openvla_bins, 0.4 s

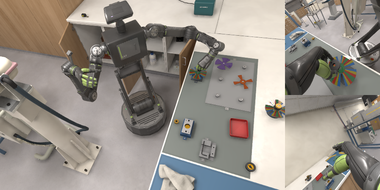R -252 -109 1111, 100 6 4, 0 55 -83, 96, tips 15 -12 123, 21 106 124, 4 106 125, -13 107 122, -28 104 102. L 442 -208 1547, -3 42 91, 73 -61 30, 24, tips 16 -19 124, 15 -71 125, 6 -45 63, -10 -43 56, -22 -41 51. Base. Camera 1280, -15 -59 -79

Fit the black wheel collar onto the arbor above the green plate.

128 128 128 128 128 128 255 128 128 128 128 128 128 128 128 128 128 128 128 128 128 128 125 128 140 131 140 143 24 128 128 128 128 128 128 128 128 128 128 128 128 128 128 128 128 128 128
